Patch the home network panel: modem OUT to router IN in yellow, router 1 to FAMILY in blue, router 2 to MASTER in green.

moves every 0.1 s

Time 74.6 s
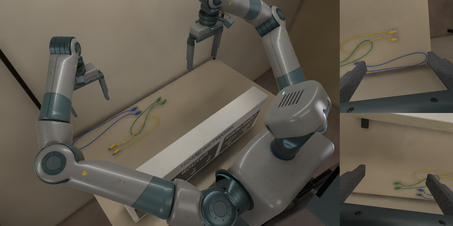C551 R535640431500600500422500437128e605612459 L423661388500600500422500437128e430631311

R502501499 L502500499
R502498499 L501498499
R502492499e498492500 L501492499e501491504
R501483499e498482500 L501483500e501482504
R501473499e498473499 L502473500e501472504
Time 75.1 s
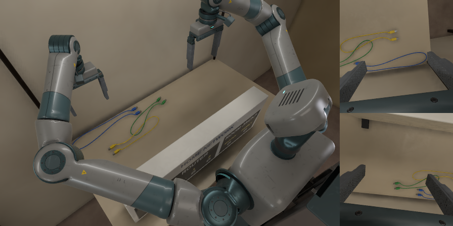C551 R535638431500600500422500437128e605610459 L422659388500600500422500437128e430629311

R502467499e497468498 L502466499e502467505
R502466499e497468498 L502465499e502467505
R502468500e497470499 L502467499e502468505
R501471500e498471500 L502471500e501470504
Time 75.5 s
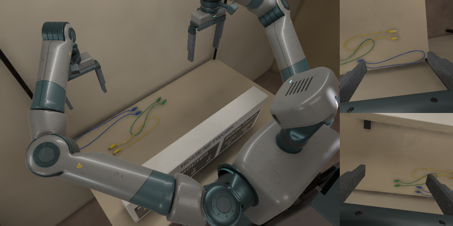C551 R535629431500600500422500437128e605600459 L423650388500600500422500437128e431619311

R501471500e498471500 L501471500e501469504
R501474500e499472500 L501474500e501471503
R501479499e499476501 L501479499e500475502
R502488499
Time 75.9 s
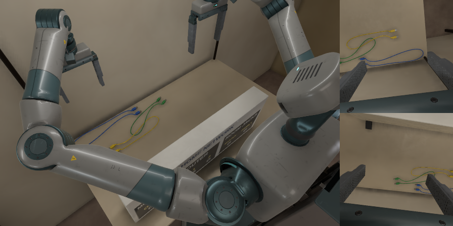C551 R535619431500600500422500437128e605592459 L423640388500600500422500437128e431610311

hold
hold
hold
hold
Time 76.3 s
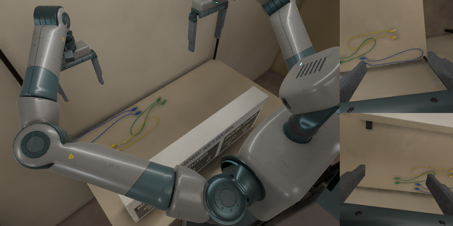C551 R535618431500600500422500437128e605590459 L422639388500600500422500437128e430609311

hold
R499502496499502501492e499497499 L503500499500498500493
R496505492498504501484e500495498 L502501499500495500486e502493501
R490511486496508502500e500492497 L502502500500490500500e503489498
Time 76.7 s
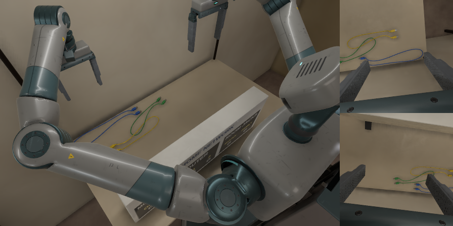C551 R535618431500600499422500438128e605589459 L423639388500600500423500436114e430608311

R485515479493511503476e501490495 L502502500501486500493e503485495
R479520472491515504500e501487494 L503503500501481499500e504482493
R475523468489518505468e498491495 L502504499501477499493e505479492
R472526465488520505500e494498498 L502504499501475499500e506476491
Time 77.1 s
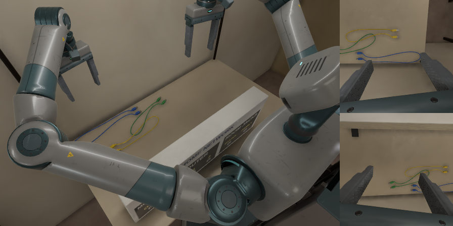C551 R528624423496600491413492451096e606586458 L423640388501600500436501423100e431603308

R470527464487520505492e490506501 L502505499501474499493e505480493
R469527463487521505500 L502505499501474499500e504487495
R469527463487521505492 L503505500501474499493
R469527463487521506500 L503505500501474499500
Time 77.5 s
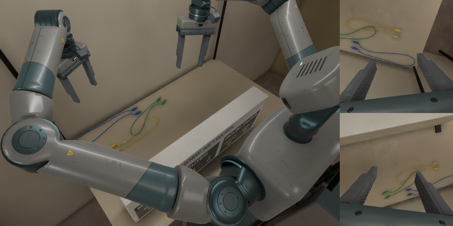C551 R519632412488597480405483473080e603587458 L423642388502600502460502408086e432598305

R469527463487521506492 L503505500501474499493
R470527463487521506500 L503505500501474499500
R470526463487521506492e487513503 L503505499501473499492
R469526464487521506500e486512502 L502505499501473499500
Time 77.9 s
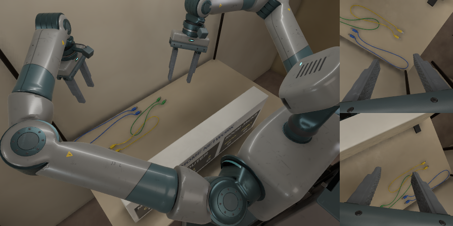C551 R510639402479594472403476494064e598592459 L423643388502600503484503401071e432598304

R469526464487521505493e485511501 L502505499501474499493
R469526464487521505500e484511500 L502505500501474499500
R469526464487521505492e483510499 L502505500501474499493
R469526465487521506500e482509497 L503505500501474499500
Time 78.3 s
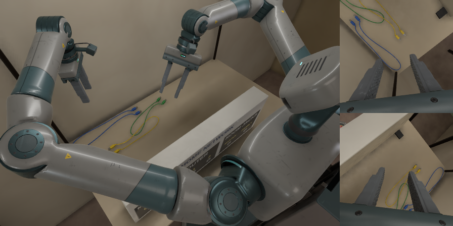C551 R499648390466588466407472523049e593594458 L424645388502600505516504401057e432598302

R469526465487521506492e479507495 L503505500501474500493
R469526466487521506500e478504493 L503505500501474500500
R469525466487521506495 L503505500501474499496
R469526467487520506500 L502505500501473499500
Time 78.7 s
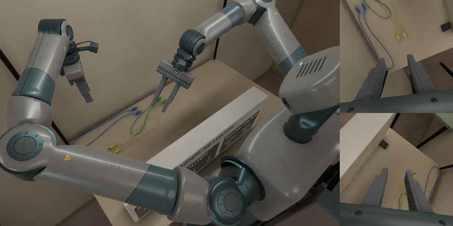C551 R488656379453581464416472547036e587595456 L424646388501600506543505410046e432598301

R469525469488520506500 L502505500501473499500
R470526474488518505500 L502505500501474499500
R471525482489516504500 L502505500501474499500
R473526493491514503500 L501506500501474499500e501497499
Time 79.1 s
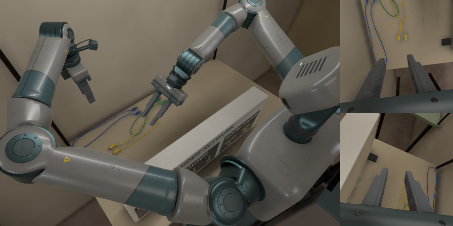C551 R478664371442574464429476566036e577598453 L424648388500600507567505426046e432598300

R473525503492511503500 L501506501501474499500
R474525511493509502500e487528502 L500506500501474499500
R474525516494508502500 L500506500501474499500
R474526519495507501500 L500507500501474499500
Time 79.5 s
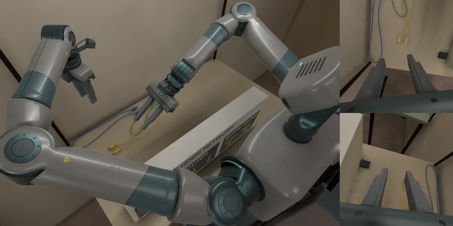C551 R470672373437570465437480575036e572607453 L423650388499600508585505448046e432598299

R474526520495507501500 L500507500501474499500
R473525520495507501500 L500507500501473499500
R474525521495507501500e491526500 L499507500501473499500
R474526521495507500500 L500507500501473499500
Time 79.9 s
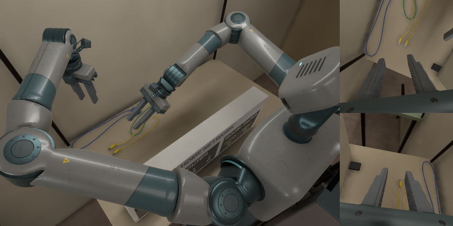C551 R461680379434567466443484580036e570616454 L423652389498600509596504474046e432598298

R474526521495507501500 L500507500501474499500
R474526520495507501500 L500507500501474500500
R474526520495507501500 L500507500501474500500e502495503
R474525520495507501500 L500507500501474499500
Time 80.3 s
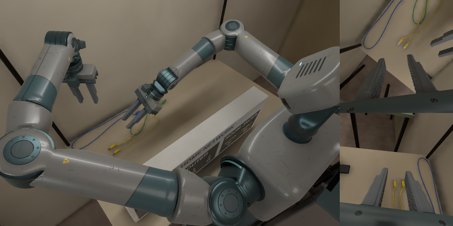C551 R452688386432565467448489585036e567624454 L422654389496600509600503502046e432598298

R474525521495507501500 L500506500501474499500
R475525521495507501500e489522494 L499506500501474499500
R474525521496507501500 L499506500501474499500
R474525520495507500500 L499507500501474499500
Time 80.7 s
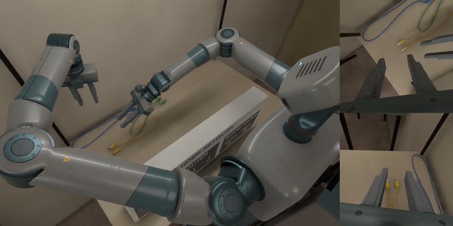C551 R443695392429563469455494589036e564632452 L421656389495600509595502530046e432597298

R475525520495507500500 L500507500500474499500
R477524519496507501500 L500507500500476499500
R480521517496506501500 L500506500500479499500
R485516513497505501500 L501504500501483500500
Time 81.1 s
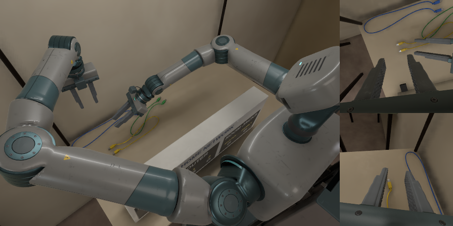C551 R436702397428562470460498592036e561639449 L421658389495600508586501552046e432597299

R489511510 L501502500501488500500
hold
R498503502
R500501500500501500500 L502501499
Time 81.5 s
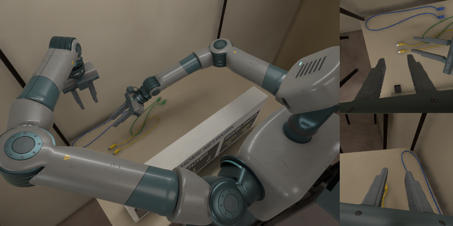C551 R432706401426561471463500593036e559642448 L421659389494600508578500563046e432597298

L502501499500499500500
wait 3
L502500500
hold
R503500499
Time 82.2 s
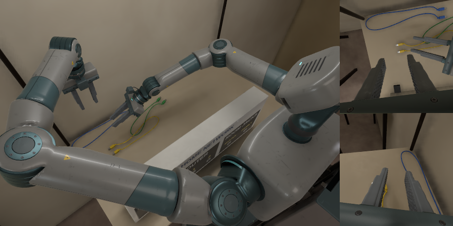C551 R432706401426561472464500593036e559642448 L421659389494600508577500563046e432597298

R504500499 L503500500
hold
R504500499
L503500500
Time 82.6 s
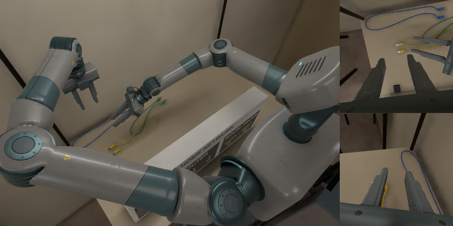C551 R432706401426561472464500593036e559642448 L421659389494600508577500563046e432597298

hold
R502501499
hold
B501498503
B503488515
B506473532
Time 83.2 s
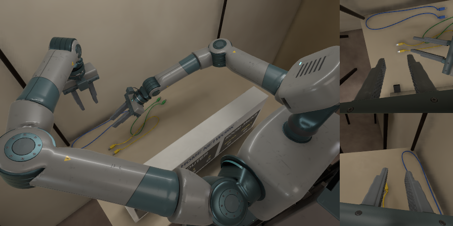C551 R432706399427561471462500593036e558642449 L421659387494600508576500564046e433596298

B510460549
B513452558
B513450560
B511455555
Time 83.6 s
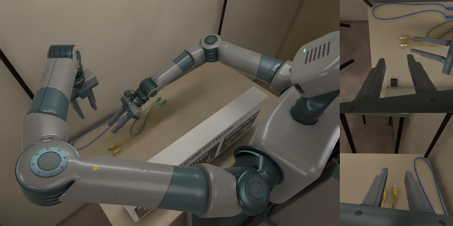C551 R432706390432561459448500586036e548642459 L423659377492600506565500576046e449596289

L499501497 B509466543
B505481525
hold
hold
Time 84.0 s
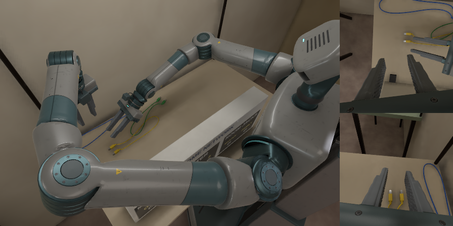C551 R432706384436561454441500581036e542642462 L424659370492600506559500581046e457597285

hold
hold
hold
hold
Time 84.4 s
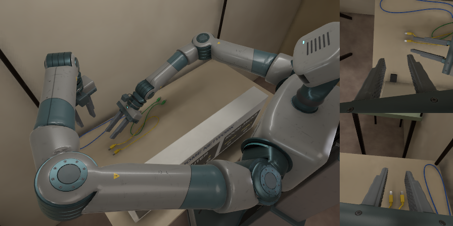C551 R431706383436561454441500581036e542642462 L423659369492600506559500581046e457596285

hold
hold
hold
R502505500 L502500500
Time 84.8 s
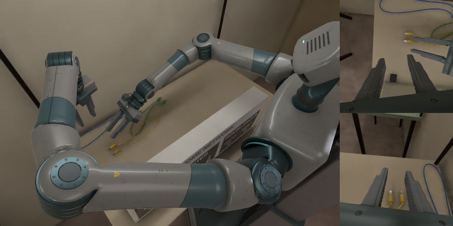C551 R432706384436561454441500581036e542642462 L424659369492600506559500581046e457597285

R502511500
R502522501500501500500
R501532500500502500500
R501544499500503500500
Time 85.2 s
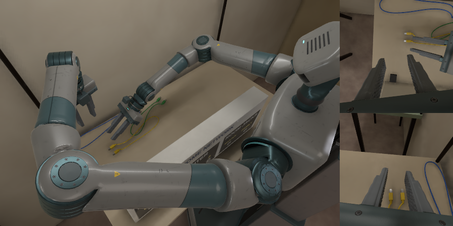C551 R432710384436561454442500581036e542646462 L424659370492600506559500581046e457596285

R500553498500503500500e499539488
R500560498500503500500e499543485
R500562499500503500500e500543483
R501557499500503501500e500540483
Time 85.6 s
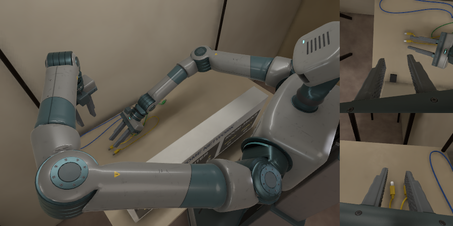C551 R431728383435562456444500583036e542659458 L424659369492600506559500581046e457596285

R501549499500503501500e501535484
R502538499
R502527499
R502516500
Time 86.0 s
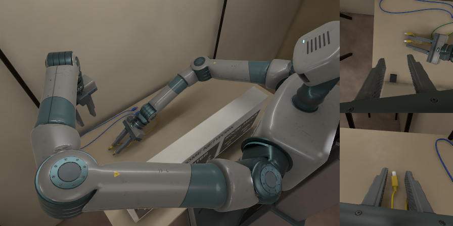C551 R431742383433561457446500584036e543669454 L424659370492600506559500581046e457596285

hold
hold
R502501499
hold
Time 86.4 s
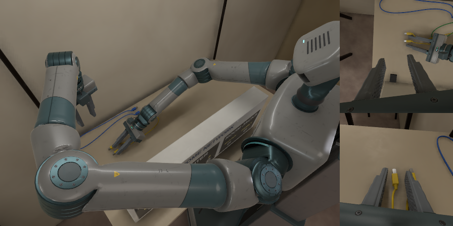C551 R431744383433561458446500584036e543670453 L424659370492600506559500581046e457596285

hold
R502500499500500500491
R502501499500498500500
R502501500500497500500e487476495
R502501501500495499500e485469494
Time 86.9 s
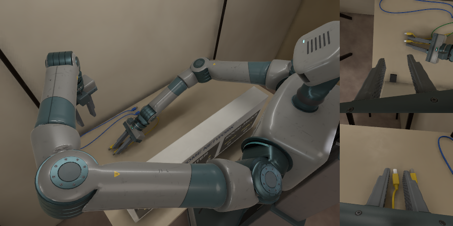C551 R431744383434561457445500584027e542668453 L424659370492600506559500581046e457596285

R502502501500495499500e483470491
R500501502500495500500e488479492
R501501500501493501500
R502502500501491501500
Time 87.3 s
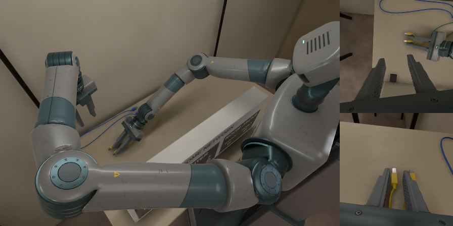C551 R430744383437562453440500580027e538661451 L424659369492600506559500581046e457596285

R505505498500492500500
R504506500
R503507500
R502508499
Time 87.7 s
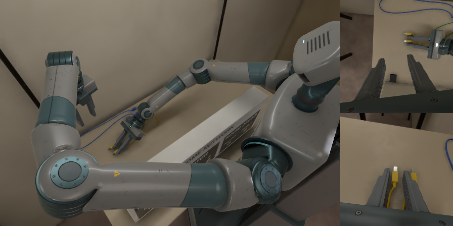C551 R430746383440562449435500576027e542671451 L424659370492600506559500581046e457596285

R502508499
R502508499
R502500500
hold
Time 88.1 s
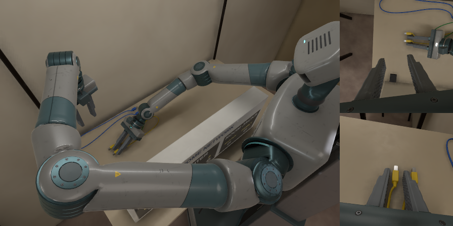C551 R430747383440561448435500576027e542673451 L424659369492600506559500581046e457596285

hold
hold
hold
hold
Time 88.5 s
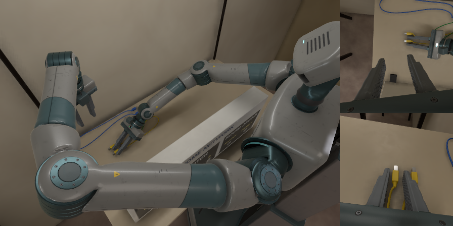C551 R430747383440561449435500576027e542672451 L424659369492600506559500581046e457596285

hold
R502499499500500500473
hold
hold
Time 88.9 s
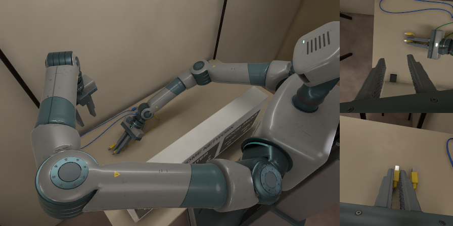C551 R431747383440562449435500576012e542672451 L424659370492600506559500581046e457596285

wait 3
R502500500
hold
Re504511498
Re508520498
Re512527497
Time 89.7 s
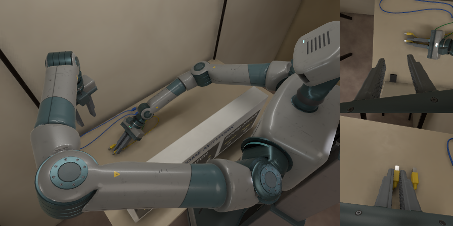C551 R431747383440562449435500576012e543674451 L424659369492600506559500581046e457596285

Re512530495
Re512530493
Re512531490
Re511531488
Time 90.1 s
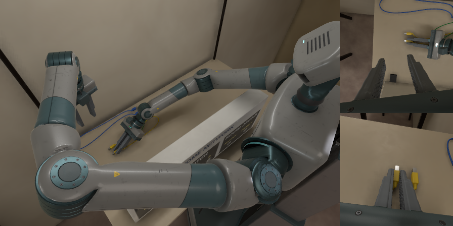C551 R431747383440562449435500576012e547683449 L424659370492600506559500581046e457596285

Re511531486
R501500500e510530483
Re510529481
Re509528479
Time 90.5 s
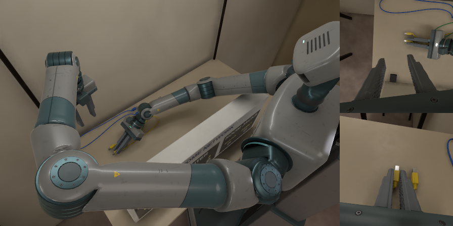C551 R431747383440562448435500576012e551692445 L424659369492600506559500581046e457596285

R501499501e508525479
R502494500e505516486 L503501501500499500500
R502501500 L502500500500500500500
hold
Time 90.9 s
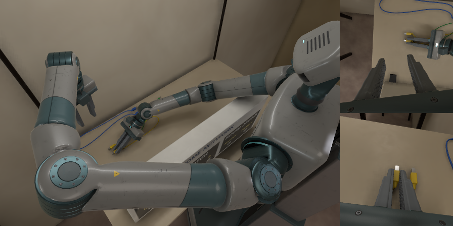C551 R430746383440562449435500576012e552696443 L424659370492600506558500581046e457596285

hold
hold
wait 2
Re496493502
Re494489505
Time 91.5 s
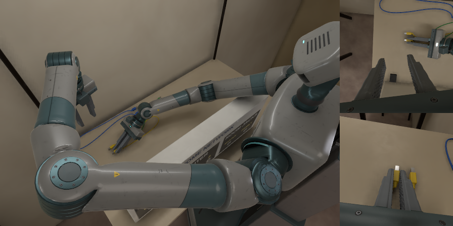C551 R430746383440562449435500576012e552696443 L424659369492600506559500581046e457596285

Re493485508
hold
hold
hold
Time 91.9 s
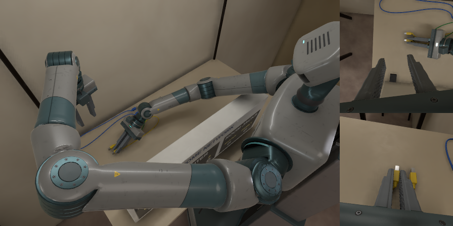C551 R430746383440562449435500576012e551692445 L424659369492600506559500581046e457596285

hold
hold
R502497500e498496498 L502497500e499497503
R502489500e498489498 L502490500e499490503
R502480500e498479499 L502480500e499481503
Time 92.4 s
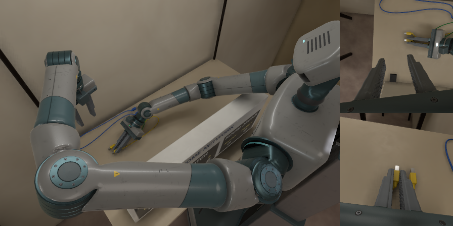C551 R430746384440562449435500576012e551691445 L424658369492600506559500581046e457596285

R502471500e498472499 L502472500e500473504
R502467500e498468500 L502467500e500470504
R501467500e498468499 L502467500e500469504
R501472500e498470497 L502473500e499472504
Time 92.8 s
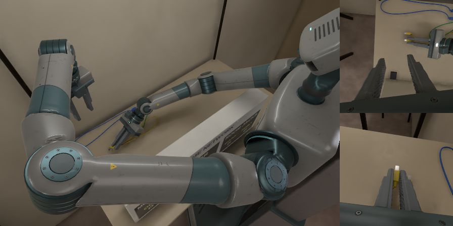C551 R430736383440562449435500576012e551683446 L424648369492600506559500581046e457587285

R501481500e498477496 L501482500e499479503
hold
hold
hold
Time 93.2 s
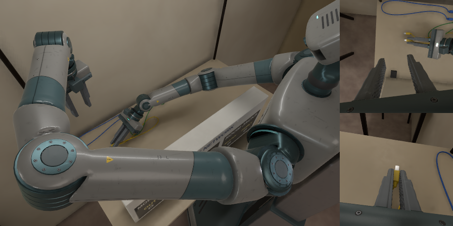C551 R430731383440562449435500576012e551677445 L424644369492600506559500581046e457582285

hold
R507497504 L505502504500499500500
R513495508 L508506508500497499500
R524491515500501500500 L513513516500494498500
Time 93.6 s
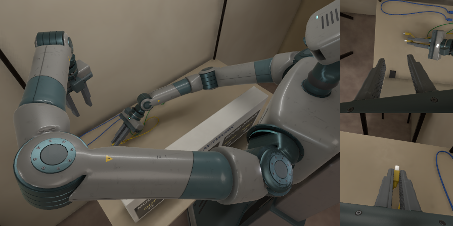C551 R432730385440562449435500576012e552677447 L424645371493600506557499582046e457582286

R535487523 L518519524500491497500
R546483530500501500500 L523525532501488497500
R554479535500501499500 L527530538501486496500
R559477538500502499500 L529533540501484496500
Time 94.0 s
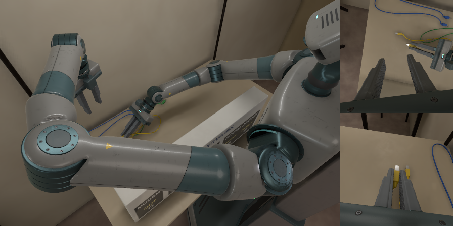C551 R445725394439562451437500577012e562677460 L431652380496600506546497589046e456583292

R562476539 L530535541501484495500
R562476540500502499500 L531535542501483495500e497509541
R562476540 L531535542501483495500e498510542
R562476540500501499500 L531535543501483495500e499511542
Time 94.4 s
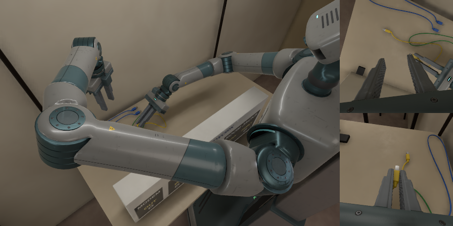C551 R464717407438563452439500579012e579675475 L440663393500600506529494595046e454586304

R562477540501501499500 L531535543501484495500e500513542
R561478541501502499500 L531535543502483495500
R558481542 L531536544502483494500
R554487544500502499500 L532536545502481494500
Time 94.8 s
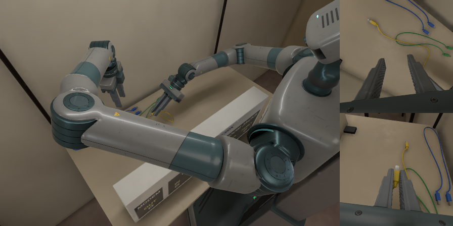C551 R482711420438564454441499580012e598670487 L449674407505600507511492599046e454590317

R550494545e556478525 L533538547502479493500
R545501547500501499500e552479520 L535539549502477493500
R541507549500501499500e550479517 L536539550502476493500
R538510550500502499500 L537540551502476492500
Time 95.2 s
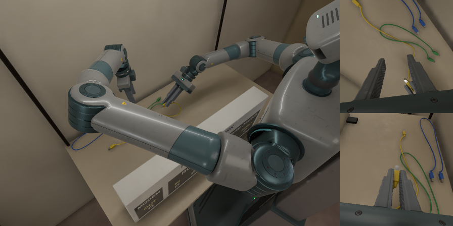C551 R496711435438564455442500581012e616664494 L459686423510599511486491599046e456597331

R537512551 L537540551502475492500
R537512551501502500500 L536540552502475492500
R536512551501502500500 L536540552502475492500
R536512550501502500500 L536540552502475492500
